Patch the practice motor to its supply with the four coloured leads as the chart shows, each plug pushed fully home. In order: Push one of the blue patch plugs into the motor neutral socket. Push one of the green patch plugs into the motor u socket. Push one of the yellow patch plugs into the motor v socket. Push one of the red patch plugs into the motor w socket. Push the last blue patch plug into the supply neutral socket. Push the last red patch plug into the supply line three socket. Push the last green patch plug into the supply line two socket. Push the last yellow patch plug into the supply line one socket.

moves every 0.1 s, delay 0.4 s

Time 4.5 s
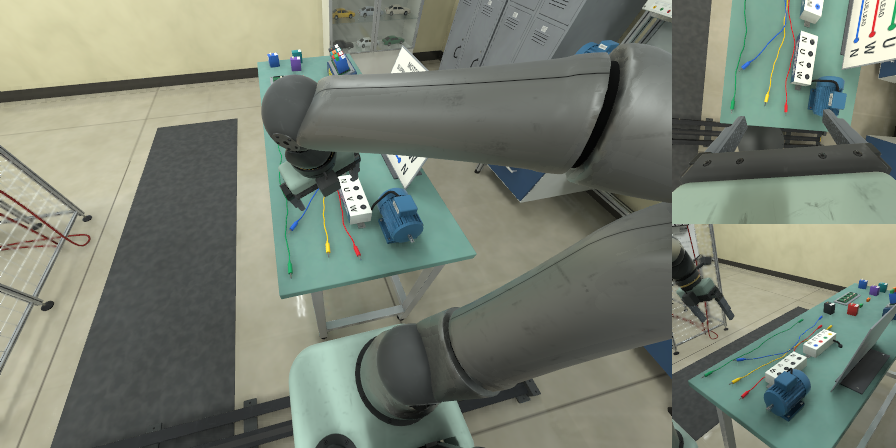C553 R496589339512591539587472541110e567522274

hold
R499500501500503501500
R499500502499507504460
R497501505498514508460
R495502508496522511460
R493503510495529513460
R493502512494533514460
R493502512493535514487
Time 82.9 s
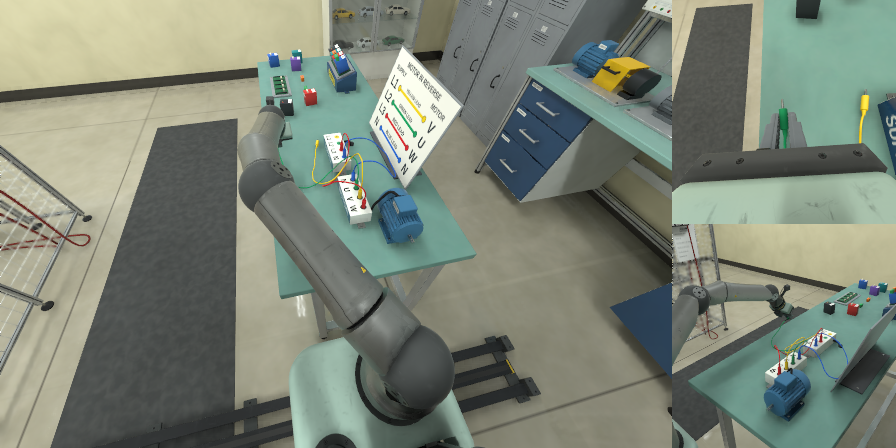C553 R447638457485577563596497527012e469577332

R538499504500477464500
R537500504498476463500
R538500504496476463500
R538500503494477463500
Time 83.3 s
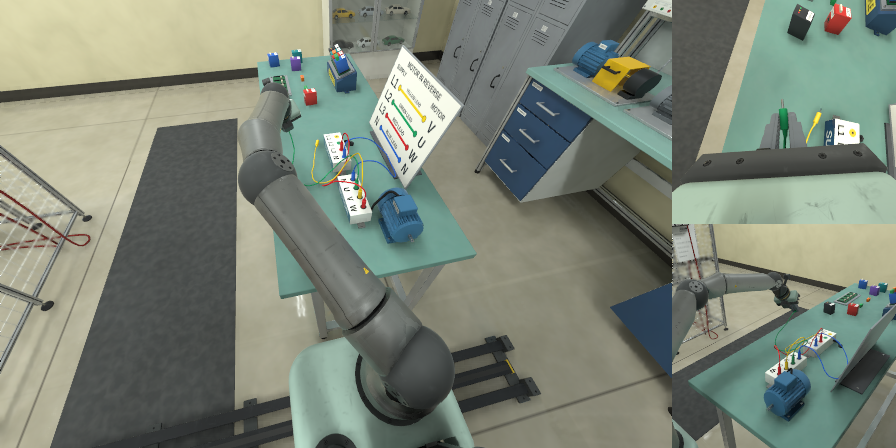C553 R462629458502578563573456552012e471574332

R538500503492477464500
R537500503489477464500
R538500503487478464500
R536499503485479465500
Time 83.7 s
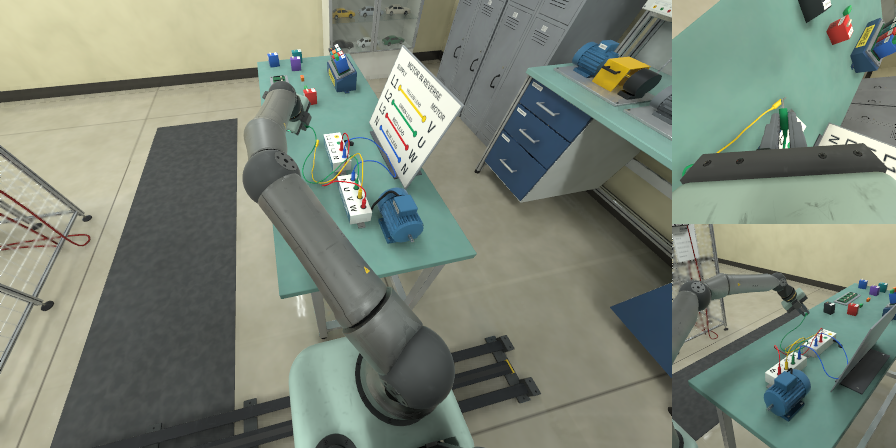C553 R477629460520576562525435572012e472575333

R534499502484480466500
R529503502483481468500
R521508502484484472500
R513517501488489480500
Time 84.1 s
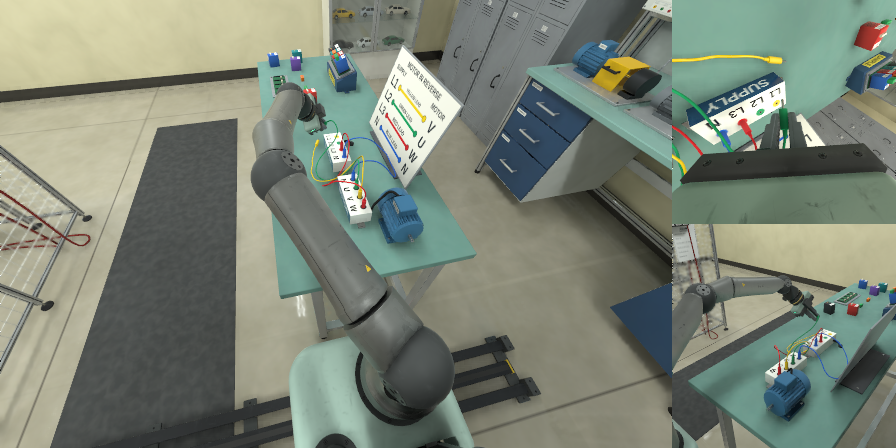C553 R496628461542571557460459582012e475578337

R506524500492493488500
R502521499496497494500
R500514500499499498500
R500507500
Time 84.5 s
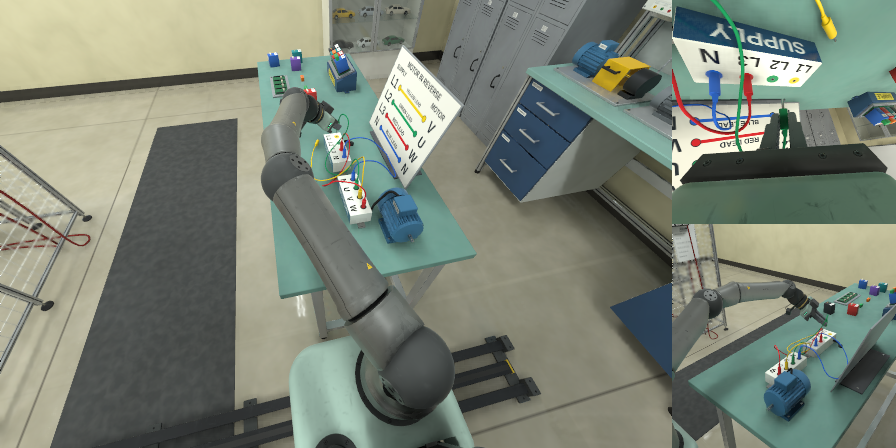C553 R503632461555565553435493576012e477584341

R500502500
hold
hold
R500502499
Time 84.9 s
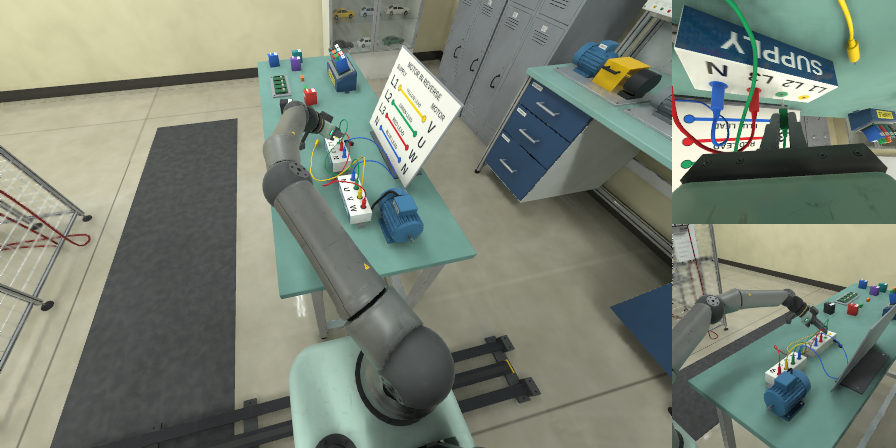C553 R504639461557564552432500574012e476588341

R500505499
R500506499
R500505500
R500503500
hold
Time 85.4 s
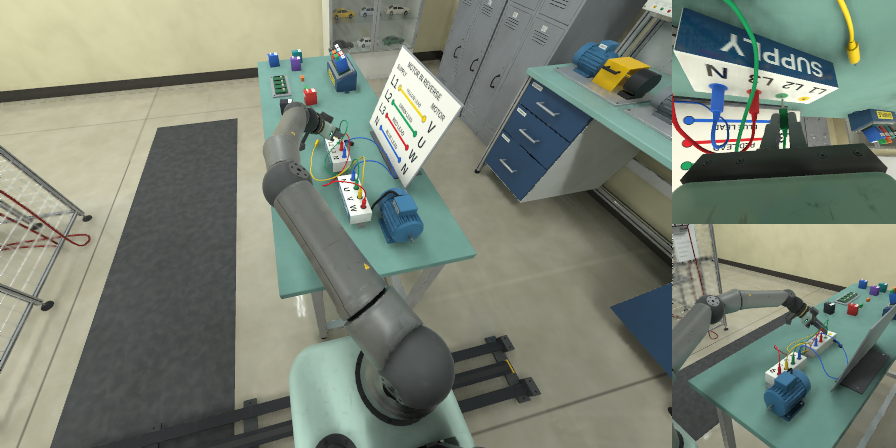C553 R504640461557564552432499574012e476588341

hold
R500505500
R500510500
R500513500
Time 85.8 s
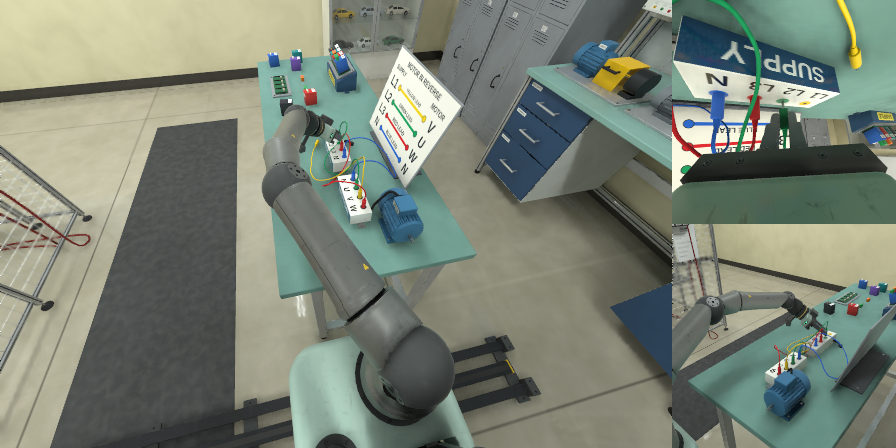C553 R504641461557564553432499574012e475589341

R500512500
R500512500
R500512500
R500509500
